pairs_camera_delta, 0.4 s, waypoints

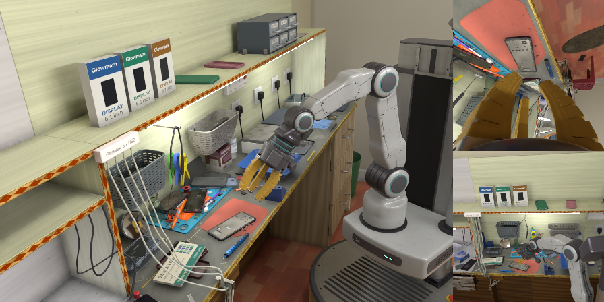R 67 116 1145, -54 83 12, 68 52 -52, 37. Camera 682, -8 -91 -40

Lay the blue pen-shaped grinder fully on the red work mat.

position x=-36 y=+80 z=-56 rotation rx=+5.6 ry=+0.2 rz=-16.0 grip=-1
